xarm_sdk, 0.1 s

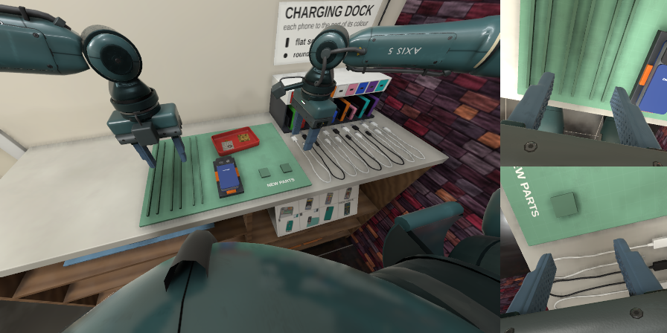R 427 -255 107, 1 1 -100, 100 1 1, 60. L 424 94 119, 0 -1 -100, 1 -100 1, 59. Base. Head -15 47. Camera 106 -21 394, 65 -18 -74, -26 -97 0
right.set_servo_cartesian([427.4, -255.4, 107.5, 179.2, -0.5, 90.5])
right.set_gripper_position(467)
left.set_servo_cartesian([423.5, 93.8, 119.1, 179.4, 0.1, 0.3])
left.set_gripper_position(455)
base.move(0.0, 0.0, 0.0)
head.move(-15.1, 47.4)

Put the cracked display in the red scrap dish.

right.set_servo_cartesian([425.5, -258.2, 107.1, 179.4, -0.3, 90.5])
left.set_servo_cartesian([423.6, 93.9, 119.1, 179.4, 0.1, 0.3])
base.move(-0.1, -0.2, 0.0)
